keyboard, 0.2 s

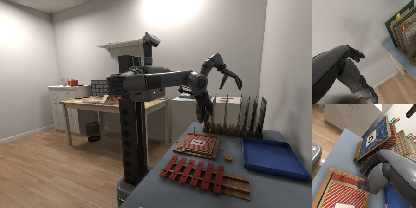R 230 246 796, -5 99 -9, 66 10 75, 19, tips 17 28 123, 25 64 125, 6 64 124, -13 40 67. L 503 116 1097, 0 100 0, -89 0 46, 96, tips 17 13 122, 29 -106 123, 6 -107 125, -18 -107 121. Base. Camera 348, -1 19 98, 100 3 0

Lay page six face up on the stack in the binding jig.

R> r27 i1 e8 l1 x2 thumb 0 0 1 index 0 -2 0 middle 0 -1 0
